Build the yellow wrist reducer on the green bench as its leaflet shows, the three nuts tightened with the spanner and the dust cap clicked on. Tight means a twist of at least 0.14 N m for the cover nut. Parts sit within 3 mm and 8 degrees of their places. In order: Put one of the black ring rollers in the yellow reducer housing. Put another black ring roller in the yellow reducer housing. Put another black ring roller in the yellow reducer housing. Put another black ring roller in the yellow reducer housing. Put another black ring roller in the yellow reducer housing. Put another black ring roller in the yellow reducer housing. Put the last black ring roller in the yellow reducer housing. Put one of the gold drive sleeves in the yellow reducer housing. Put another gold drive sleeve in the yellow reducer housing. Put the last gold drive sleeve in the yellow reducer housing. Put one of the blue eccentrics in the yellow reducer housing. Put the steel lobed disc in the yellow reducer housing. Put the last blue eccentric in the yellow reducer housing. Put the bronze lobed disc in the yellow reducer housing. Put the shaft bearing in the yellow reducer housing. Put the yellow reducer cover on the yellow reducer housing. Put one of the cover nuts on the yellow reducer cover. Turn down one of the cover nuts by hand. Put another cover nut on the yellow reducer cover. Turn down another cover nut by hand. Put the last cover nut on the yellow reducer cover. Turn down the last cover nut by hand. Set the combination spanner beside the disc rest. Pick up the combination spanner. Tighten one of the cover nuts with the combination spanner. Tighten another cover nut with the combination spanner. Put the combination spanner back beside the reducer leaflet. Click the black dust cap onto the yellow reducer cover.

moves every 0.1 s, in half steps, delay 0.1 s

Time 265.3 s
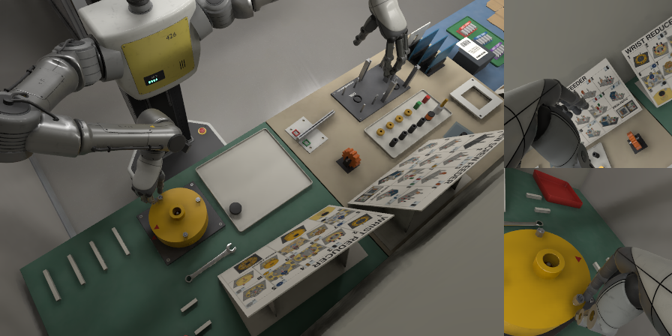C562 R433738352500600500464500407005t516535634i517566636m507547580r489543571e387634342 L578658418500600500440500580104t509510633i525388635m507387635r489387631e565660510

R536500475
R538500502
R522500525t501507498
R487498534e516494505
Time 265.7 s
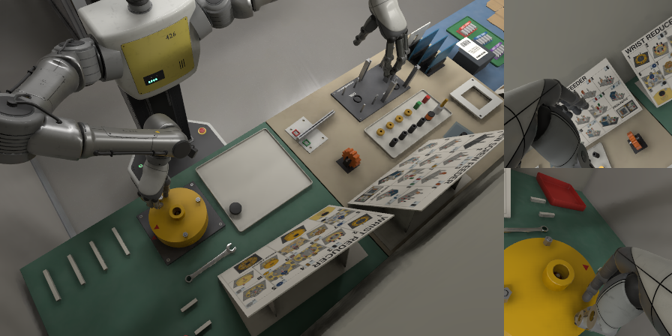C562 R439738350500600500464500407006t516534635i517566635m507547580r489543571e389635342 L579658418500600500440500580104t509510633i525388635m507387635r489387631e565660510

R459498525e486492503
R455498501
R471498478t500499501
R508500467
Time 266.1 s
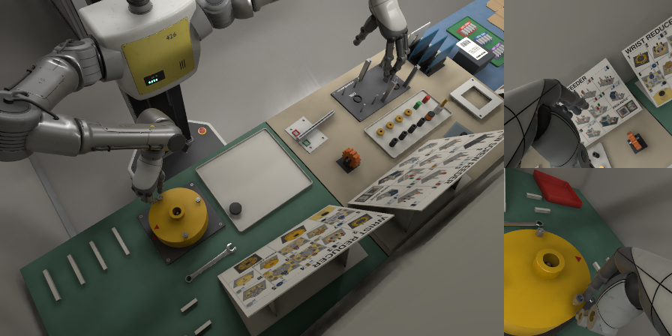C562 R433738352500600500464500407004t516536634i517566636m507547580r489543571e387634342 L578658418500600500440500580104t509510633i525388635m507387635r489387631e565660510

R536502475
R540500503
R524500526t501507498
R488498532t501504498
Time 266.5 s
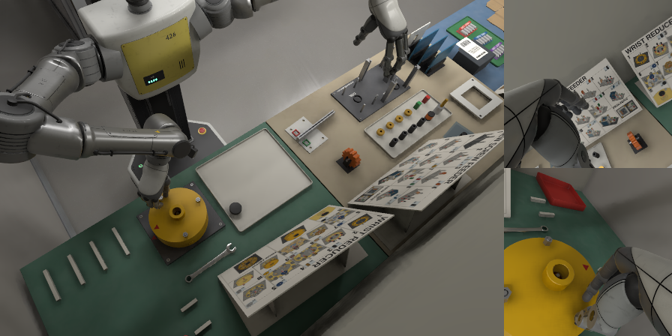C562 R439738350500600500464500407006t516534635i517566635m507547580r489543571e389635342 L578658418500600500440500580104t509510633i525388635m507387635r489387631e565660510

R458498524
R453498500t500499500i499499500
R471500478i500495499e466498498
R509500470
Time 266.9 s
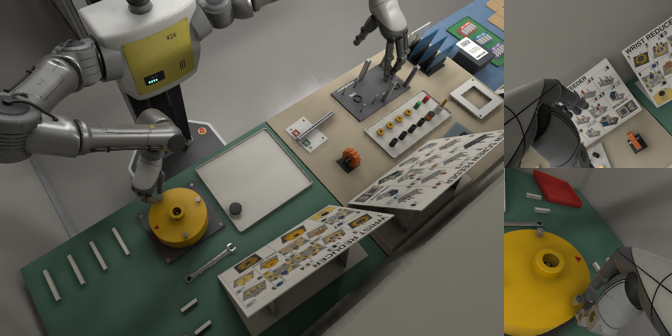C562 R433738352500600500464500407005t516536634i517567636m507547580r489543571e387635342 L578658418500600500440500580104t509510633i525388635m507387635r489387631e565660510

R538500476
R541498502
R522498525t501507499
R487498534
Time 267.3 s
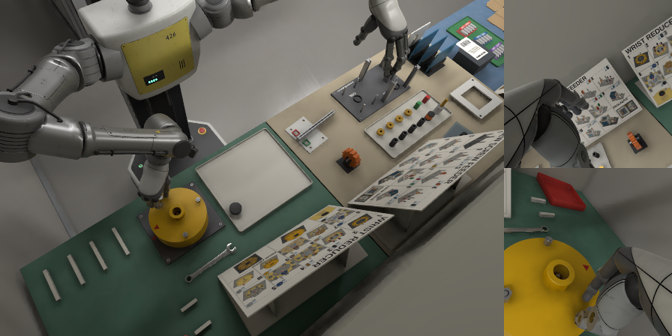C562 R439738350500600500464500407007t516534634i517566636m507547580r489543571e389635342 L579658418500600500440500580104t509510633i525388635m507387635r489387631e565660510

R459498525t500501500
R453500500
R471500478
R507498469
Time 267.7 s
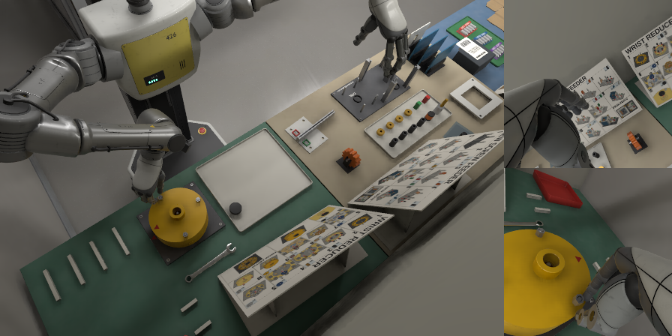C562 R433738352500600500464500407005t516536634i517566636m507547580r489543571e387634342 L578658418500600500440500580104t509510633i525388635m507387635r489387631e565660510

R536500475
R541500502e543500503
R525500524t501507499e544496505
R487498534
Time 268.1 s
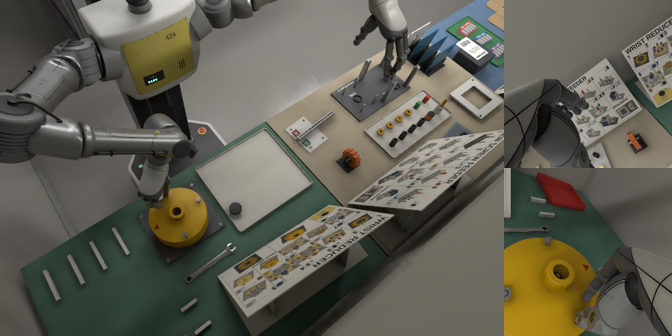C562 R439738351500600500464500407005t516535634i517566636m507547580r489543571e391635342 L579658418500600500440500580104t509510633i525388635m507387635r489387631e565660510

R458498526t500501500
R453498500
R471500478
R508500467
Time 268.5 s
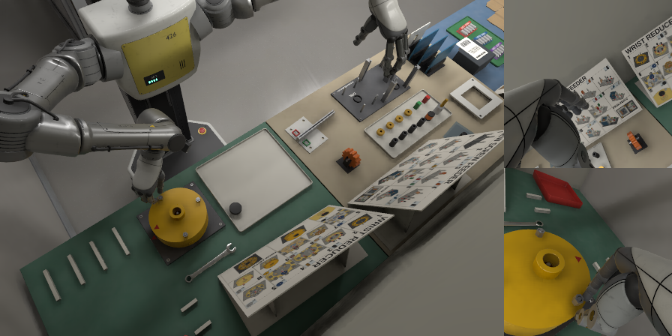C562 R433738351500600500464500407005t516536634i517566636m507547580r489543571e385634342 L578658418500600500440500580104t509510633i525388635m507387635r489387631e565660510

R536500475
R541498502
R524500526
R487500534
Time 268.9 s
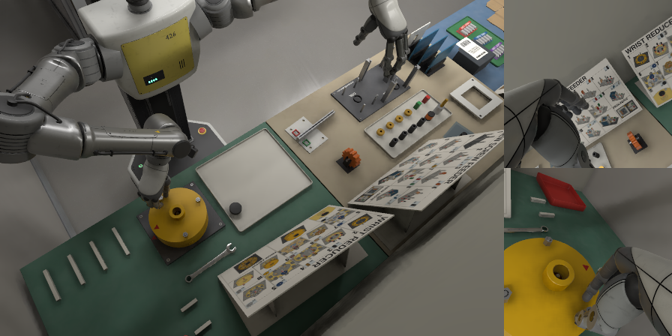C562 R439738351500600500464500407005t516535635i517566636m507547580r489543571e391635342 L579659418500600500440500580104t509510633i525388635m507387635r489387631e565660510

R457498525e485492502
R453498500
R471498478i499494499
R508500467
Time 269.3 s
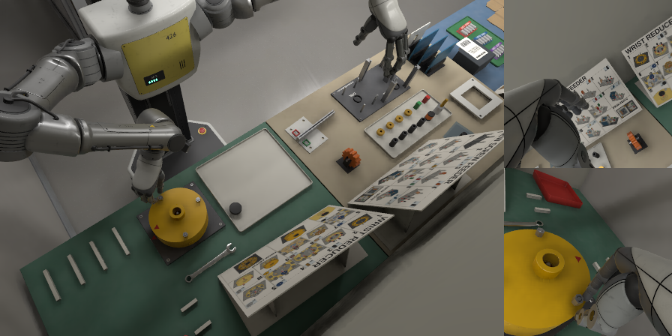C562 R433738351500600500464500407005t516536634i517566636m507547580r489543571e385634342 L578658418500600500440500580104t509510633i525388635m507387635r489387631e565660510

R538500476i499500500
R541500502i500501500
R523500523
R487498534
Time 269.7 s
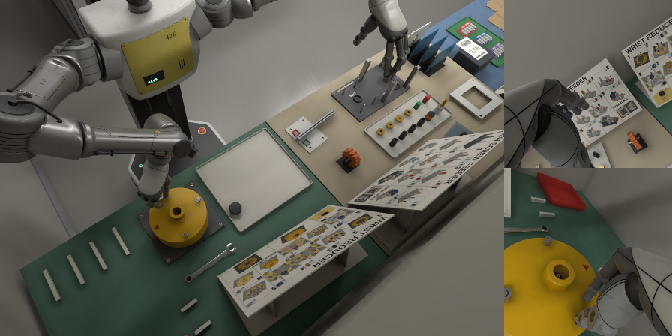C562 R439738350500600500464500407006t516534635i517566636m507547580r489543571e389635342 L579658418500600500440500580104t509510633i525388635m507387635r489387631e565660510

R458498526
R455500501i500498499
R472500476i500494498
R508500467e491500499
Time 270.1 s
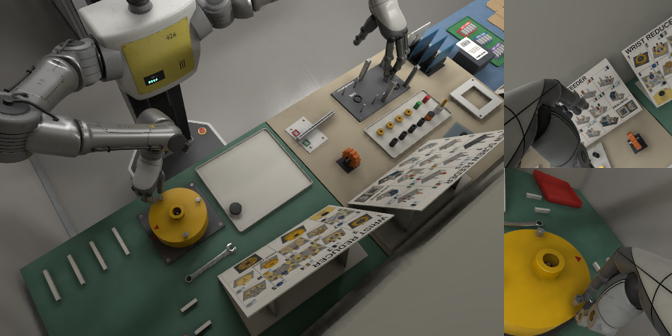C562 R433738352500600500464500407005t516535634i517566635m507547580r489543571e387635342 L578658418500600500440500580104t509510633i525388635m507387635r489387631e565660510

R537498478
R540498503i500501500
R525500524i500501501
R488500532
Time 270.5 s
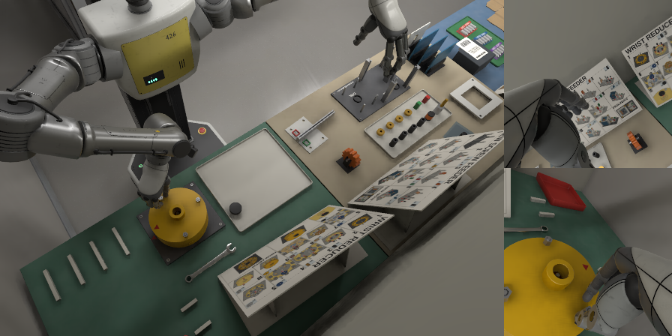C562 R439738350500600500464500407006t516534635i517566635m507547580r489543571e389635342 L579658418500600500440500580104t509510633i525388635m507387635r489387631e565660510

R460498527
R462498517
R479500511i500494498
Ri500495499
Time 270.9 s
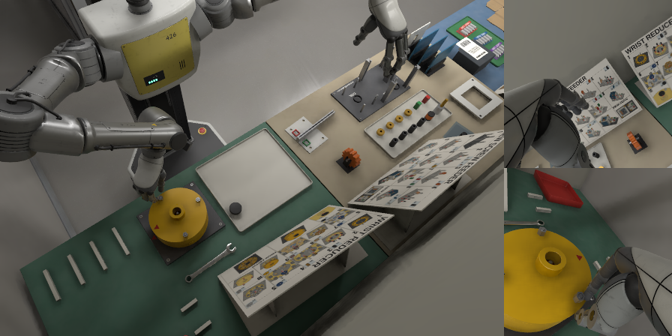C562 R434738354500600500464500407006t516536634i517568636m507547580r489543571e389634342 L578658418500600500440500580104t509510633i525388635m507387635r489387631e565660510

R500500500i500499500
hold
Ri500501500
R494498491
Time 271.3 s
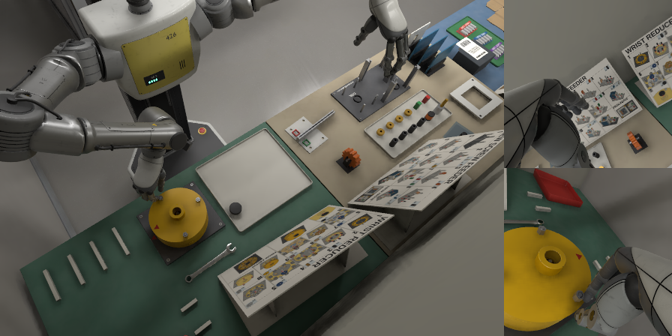C562 R434738354500600500464500407004t516536634i517565636m507547580r489543571e389634342 L578658418500600500440500580104t509510633i525388635m507387635r489387631e565660510

R488498474
R497500466
R523500470
R537498489t500501500e534500502
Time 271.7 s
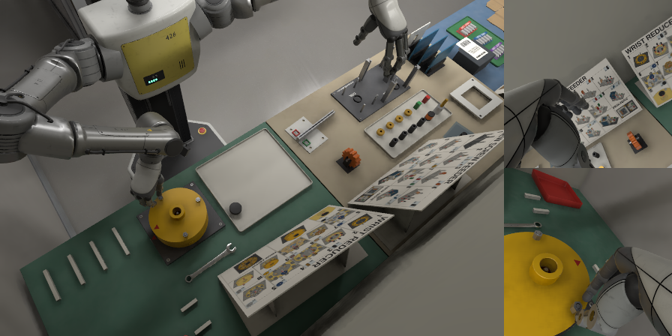C562 R434738350500600500464500407008t515532635i517566635m507547580r489543571e385635342 L578658418500600500440500580104t509510633i525388635m507387635r489387631e565660510

R535498516e546496505
R506500532t501507498
R471500532t501502499
R455498513
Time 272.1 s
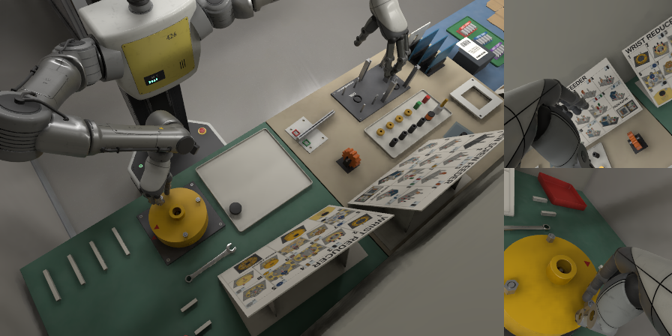C562 R439738352500600500464500407005t516536634i517568636m507547580r489543571e391634342 L579659418500600500440500580104t509510633i525388635m507387635r489387631e565660510

R458500489t500499501
R489498472i500495499
R525500471t500499500i500499499
R539500489i499500500
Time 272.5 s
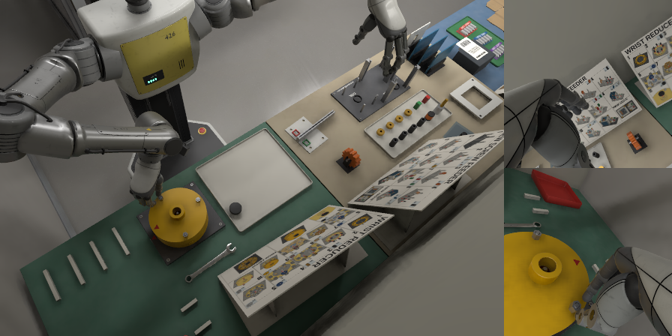C562 R433738350500600500464500407007t516533635i517565635m507547580r489543571e385634342 L578658418500600500440500580104t509510633i525388635m507387635r489387631e565660510

R534498513i500501500
R506498529t501506499
R470498531t500502500e500492504
R455500513
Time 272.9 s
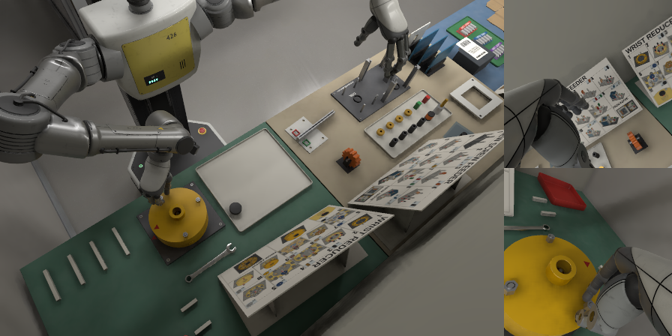C562 R439738352500600500464500407005t516536634i517567635m507547580r489543571e391635342 L579659418500600500440500580104t509510633i525388635m507387635r489387631e565660510

R460500490t500499500
R490498470i500496500
R526500469i500499500
R539500489
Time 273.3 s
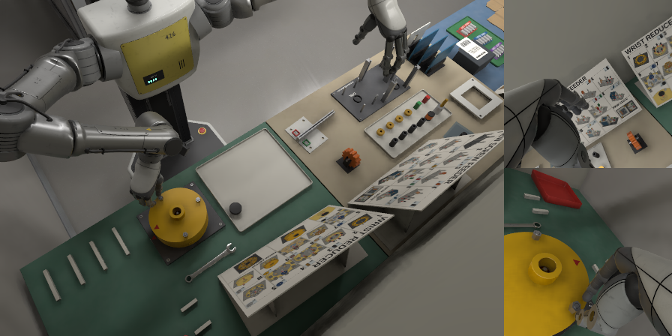C562 R433738350500600500464500407008t516533635i517566636m507547580r489543571e385634342 L578658418500600500440500580104t509510633i525388635m507387635r489387631e565660510

R536498515t501506499
R506500532t501507499
R471498532t500502500
R455498513
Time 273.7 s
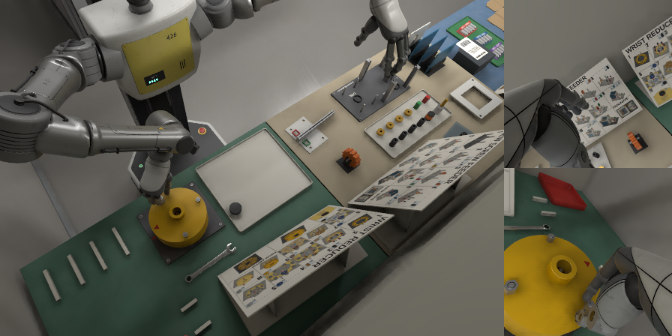C562 R439738352500600500464500407006t516536634i517568636m507547580r489543571e391635342 L579659418500600500440500580104t509510633i525388635m507387635r489387631e565660510

R459500487t500499500e462498498
R490498470i500496499
R525498471i500499500
R541500490
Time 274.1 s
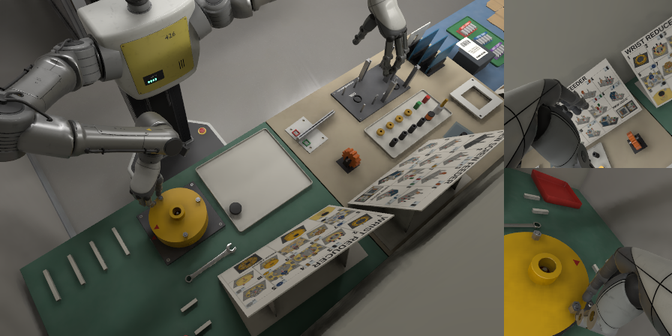C562 R433738350500600500464500407008t515532635i517566635m507547580r489543571e385634342 L578658418500600500440500580104t509510633i525388635m507387635r489387631e565660510

R536500515t501506499
R505500531t501506499
R469498532t500502500
R455498513
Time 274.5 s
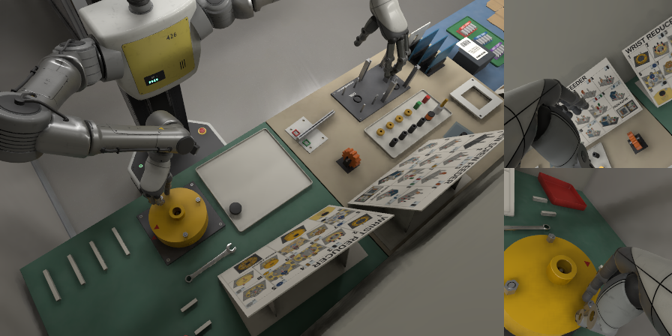C562 R439738352500600500464500407006t516536634i517568636m507547580r489543571e391635342 L579659418500600500440500580104t509510633i525388635m507387635r489387631e565660510

R461500488t500499500
R490498470i500496499
R526500469i500499500e507500500
R539500489
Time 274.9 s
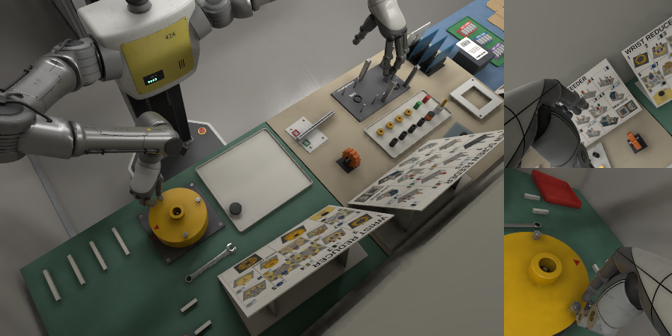C562 R435738349500600500464500407010t515530635i517565635m507547580r489543571e386635342 L578658418500600500440500580104t509510633i525388635m507387635r489387631e565660510

R535498516t501506499
R505498531t501506499
R470498531t500502500
R457498516i499500500
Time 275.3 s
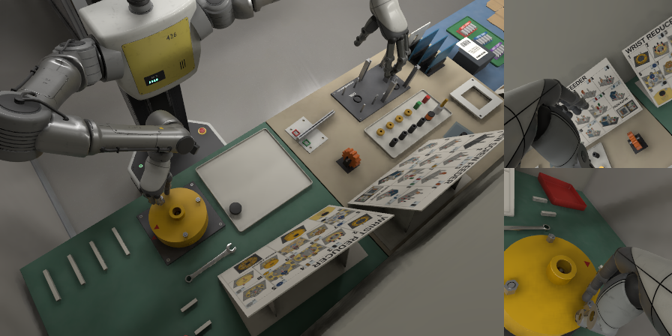C562 R439738352500600500464500407006t516536634i517568636m507547580r489543571e391634343 L579659418500600500440500580104t509510633i525388635m507387635r489387631e565660510

R465500500t500499500
R485500491i500496499
R495500492i500499499
hold
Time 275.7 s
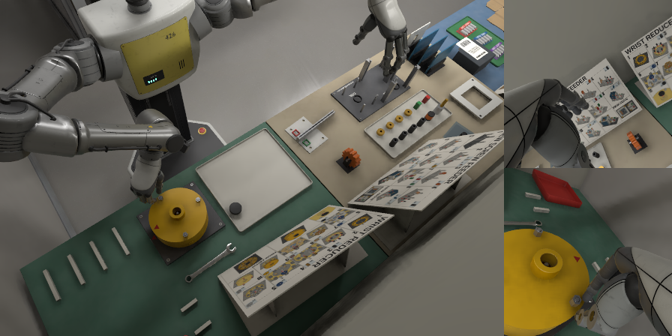C562 R433738352500600500464500407005t516535634i517566636m507547580r489543571e387634342 L578658418500600500440500580104t509510633i525388635m507387635r489387631e565660510

Ri500501500
hold
R496490502
R497474501
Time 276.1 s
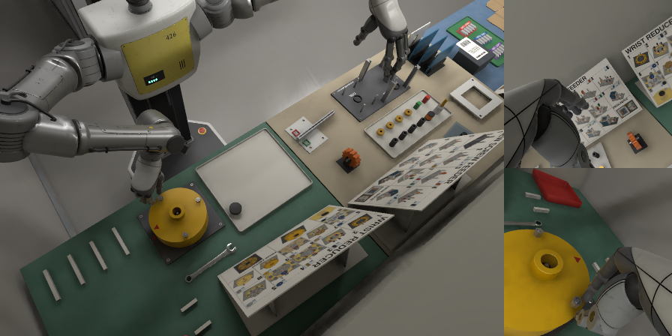C562 R433738352500600500464500407005t516535634i517566635m507547580r489543571e386634342 L578658418500600500440500580104t509510633i525388635m507387635r489387631e565660510

R497460501
R497458501
R497468501e484480511
R497484501
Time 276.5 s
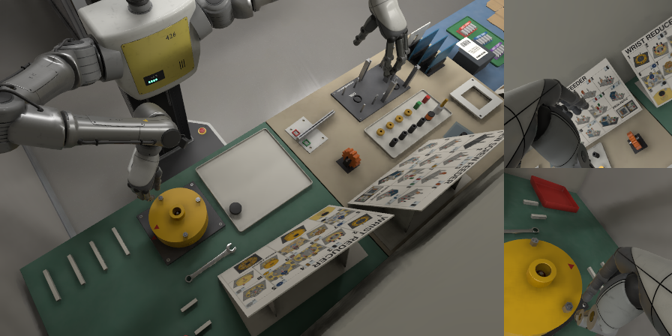C562 R433731352500600500464500407005t516535634i517566635m507547580r489543571e382631344 L578658418500600500440500580104t509510633i525388635m507387635r489387631e565660510

hold
hold
hold
Rt500499501i500503501
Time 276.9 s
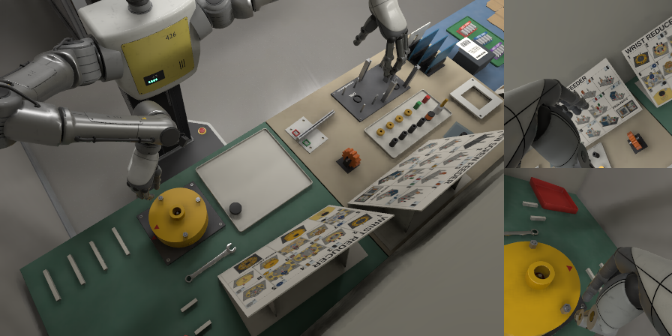C562 R433730352500600500464500407005t516535634i517566635m507547580r489543571e381629345 L578658418500600500440500580104t509510633i525388635m507387635r489387631e565660510

Rt498490502i499514502
Rt496474502i499530502
Rt494463499i499537499
Rt495466497i501531497
Ri501517497
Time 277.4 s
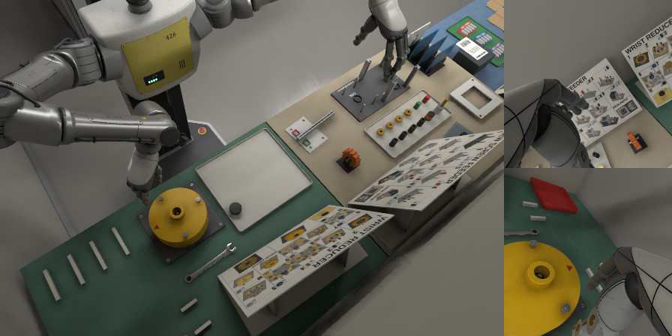C562 R433730352500600500464500407045t512511637i516596638m507547580r489543571e381629345 L578658418500600500440500580104t509510633i525388635m507387635r489387631e565660510

hold
hold
hold
hold
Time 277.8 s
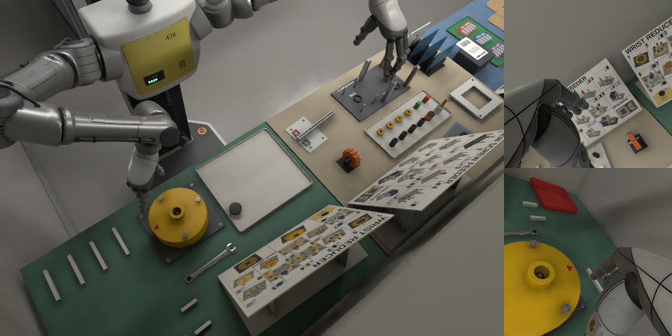C562 R433730352500600500464500407073t509490633i517612634m507547580r489543571e381629345 L578658418500600500440500580104t509510633i525388635m507387635r489387631e565660510

R514498485500490500500t501505500i500492501
R530498466500480500500t501508501i499489501
R541498455500472500500t502510501i500488501
R547498449499468497500t502510500i500490500
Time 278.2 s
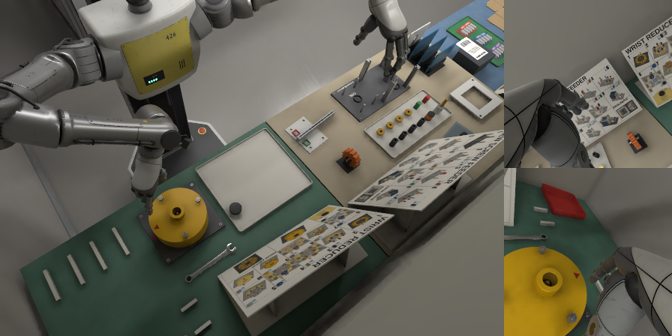C562 R439730347499600500476500403060t510498634i516601635m507547580r489543571e380630344 L578658418500600500440500580104t509510633i525388635m507387635r489387631e565660510

R548498447499466497500t502511499i500490496
R548498447498464499500t502510496i500489493e494508494
R548496447498464499500t502509493i500490490e498508496
R548496447499466497500t502509490i500491492e497510493
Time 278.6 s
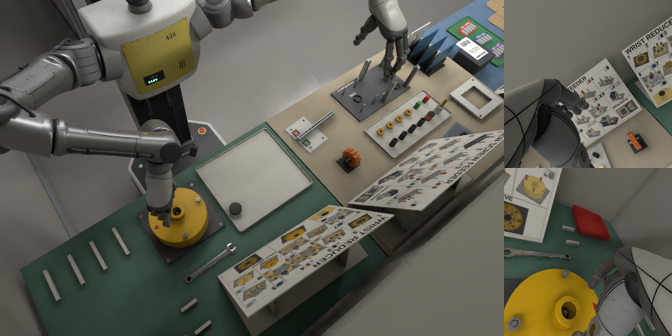C562 R448730337499600500497500400041t512511632i516588630m507547580r489543571e379631343 L578658418500600500440500580104t509510633i525388635m507387635r489387631e565660510

R549498446499466497500t502509492i500491495
R549498446499466497500t502510496i501490499
R548498447499464497500t501508499i501490500
R548496447499464497500i501495500
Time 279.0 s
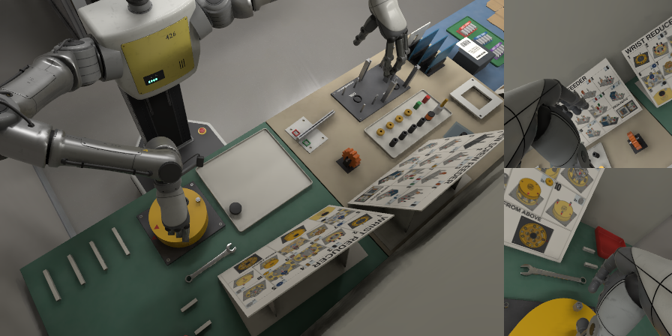C562 R459729326499600501522501402023t515522623i517575624m507547580r489543571e379634342 L578658418500600500440500580104t509510633i525388635m507387635r489387631e565660510

R548496447499466497500t501504500i501496500
R550498448499466497500t501504500i500498500
R545500452499464497500t501504500
R539504458499464497500t500502499i500498499e509526489
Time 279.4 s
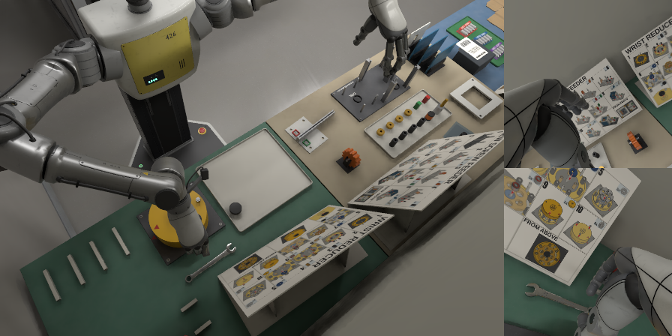C562 R471729314499600501549501413014t516529623i518570624m507547580r489543571e380640339 L578658418500600500440500580104t509510633i525388635m507387635r489387631e565660511

R531510465499472497500t501504498i501495498m500500499r500500499
R524516472499482497500t500501500i500499500m500500501r499500500
R517524480499490497500t500503500i500498500m499500500r500500499
R513532487t500501501i499503501m500500501r500500501
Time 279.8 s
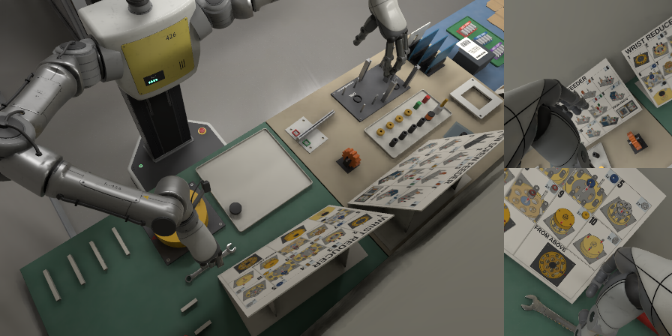C562 R476732308499600501561501420010t516531622i518568623m507547580r489543571e382644337 L578658418500600500440500580104t509510633i525388635m507387635r489387631e565660510

R507538492
R502538497
R499538502
R497534501
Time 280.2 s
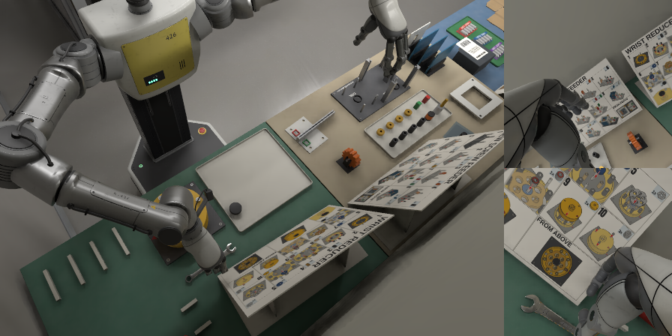C562 R478741306500600500561500421010t517532622i518570624m507547580r489543572e386649335 L578658418500600500440500580104t509510633i525388635m507387635r489387631e565660510

R497520501
R497506501
hold
hold
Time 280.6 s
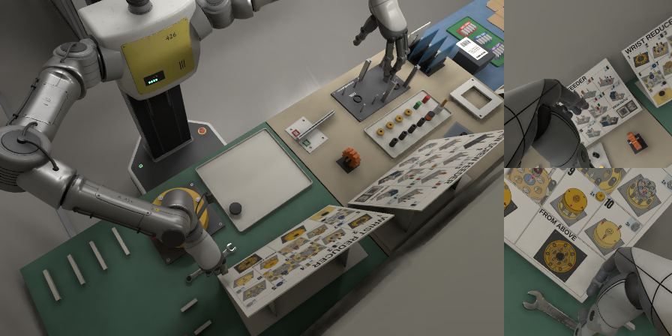C562 R478744306500600500561500421010t517532622i518570624m507547580r489543572e386651335 L578658418500600500440500580104t509510633i525388635m507387635r489387631e565660510

R495510504
R492524509
R491536511
R491538511498500499500
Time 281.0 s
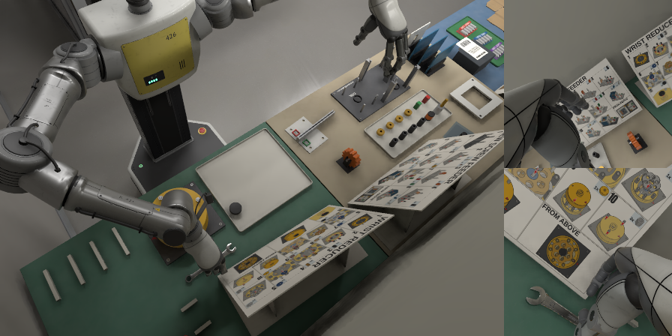C562 R477747307500600500561500421010t517532622i518570624m507547580r489543572e387652334 L578658418500600500440500580104t509510633i525388635m507387635r489387631e565660510

R493536508
R495530504e516516496
R496528502e518514497
R497524501
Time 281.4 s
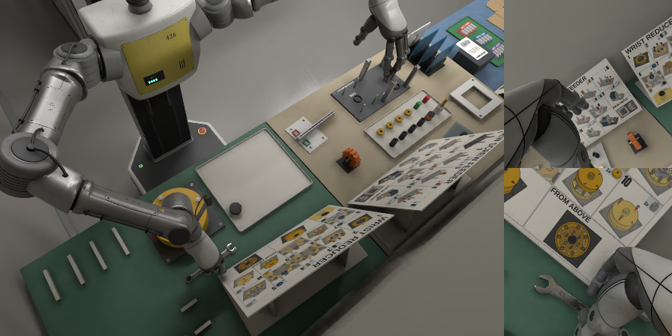C562 R477756308500600500561500421010t517532622i518570624m507547580r489543572e389655333 L578658418500600500440500580104t509510633i525388635m507387635r489387631e565660510

R499514502
hold
R497498501
hold
hold
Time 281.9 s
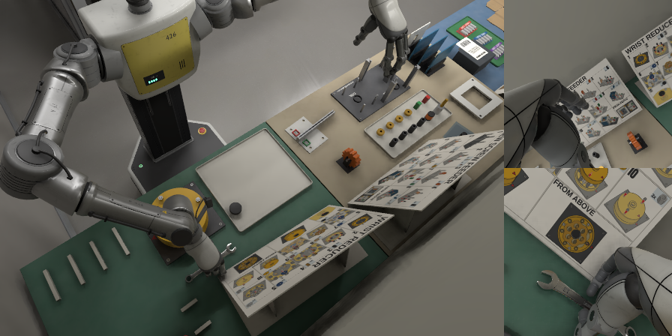C562 R477758308500600500561499421010t517532622i518570624m507547580r489543572e390656333 L578658418500600500440500580104t509510633i525388635m507387635r489387631e565660510

hold
R499502502
hold
R497502501t500502500i500498500
Rt501505500i501495500
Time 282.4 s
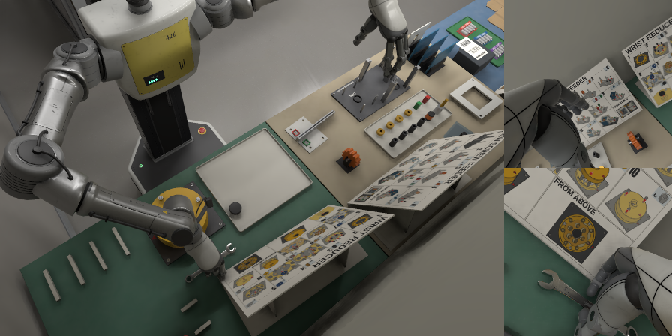C562 R477758308500600500561499421010t517532622i518570624m507547580r489543572e390657333 L578658418500600500440500580104t509510633i525388635m507387635r489387631e565660510

Rt501505500
Rt501505500i501495500
Rt501505500i500495500
Rt501505500i500495500
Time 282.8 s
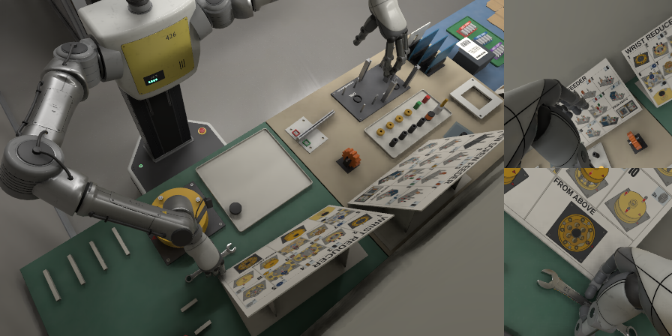C562 R477758308500600499561499421002t518538623i519564624m507547580r489543572e390657333 L578658418500600500440500580104t509510633i525388635m507387635r489387631e565660510

Rt500501500i499500500
Rt500504498i500497498m500500499r500500499
R497502501t501505497i501496497m500500496r500500497
R499502502t500505498
R499502502t500505499i501495499m500500496r500500497
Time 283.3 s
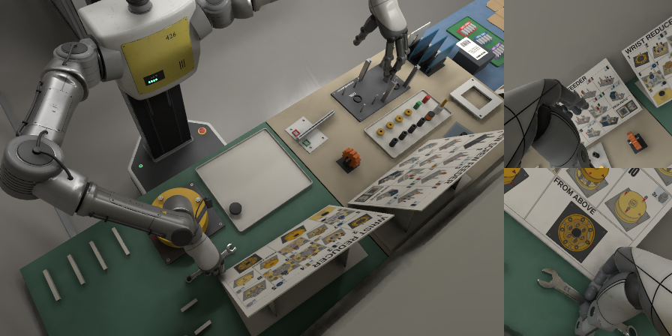C562 R477758308500600500561499421000t518539622i519563623m507547578r489543570e390657333 L578658418500600500440500580104t509510633i525388635m507387635r489387631e565660510

Rt500505499m500500497r500500497
Rt500505499m500500497r500500497
Rt500505498m500500497r500500497
hold
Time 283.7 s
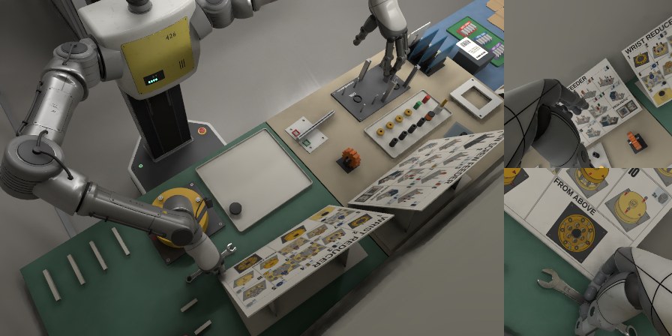C562 R477758308500600499561499421000t518539622i519563623m507547573r489543565e390657333 L578658418500600500440500580104t509510633i525388635m507387635r489387631e565660510

Rt500506498m500501498r500501498
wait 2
R497494501
R497488501
R497482501
